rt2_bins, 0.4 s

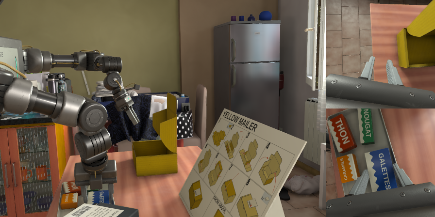R 476 -356 30, -4 43 -90, 100 9 0, 61. L 592 205 143, 46 -9 -88, -19 -98 0, 30. Base. Camera 600 -1280 420, 8 99 -15, 100 -9 -4

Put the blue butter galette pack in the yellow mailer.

0 129 130 166 129 127 135 124 128 128 128 128 128 128 185 128 128 128
